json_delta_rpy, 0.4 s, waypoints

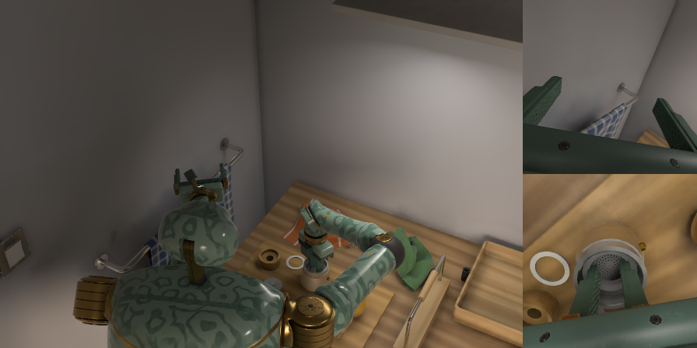R 543 -207 75, 0 -2 -100, -71 -70 1, 24. L 522 112 431, 95 29 -7, 29 -96 2, 110. Base. Camera -824 -339 1546, 76 16 -63, 17 -98 -4

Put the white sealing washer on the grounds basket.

{"right": {"position": {"x": 0.1, "y": -0.2, "z": 5.5}, "grip": 0.09}, "left": {"position": {"x": 0.3, "y": 0.0, "z": -0.1}}, "base": {"forward": 0.1, "left": -0.2, "turn_left": 0.0}}
